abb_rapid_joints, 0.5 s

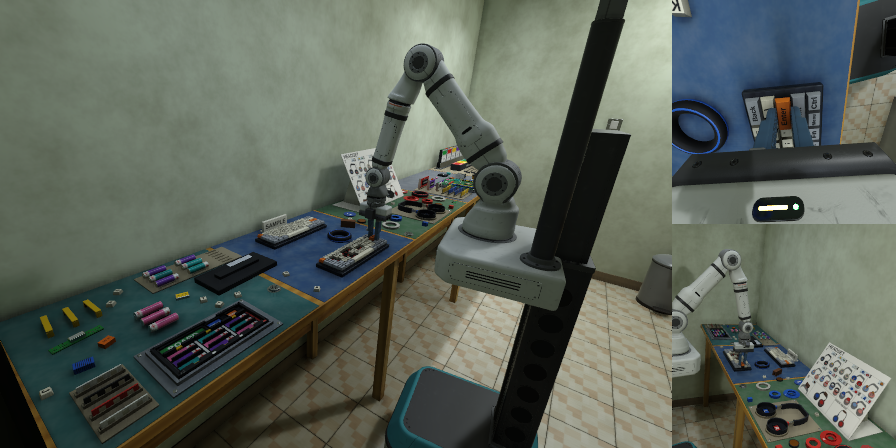R joints 5 35 133 0 13 95, 434 -30 44, -1 0 -100, -98 17 1, 17. Torso joints 592. Base. Camera 35 1050 523, 43 -83 -36, -88 -47 3
MoveAbsJ [4.5,34.6,132.6,0.1,13.4,95.4], vmax, fine, tool0;
g_MoveTo 16.7;
Set_torso [592.1];
Set_base [0.0,0.0,0.0];

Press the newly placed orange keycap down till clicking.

MoveAbsJ [4.4,34.3,132.9,-0.5,12.9,96.2], vmax, fine, tool0;
g_MoveTo 6.7;
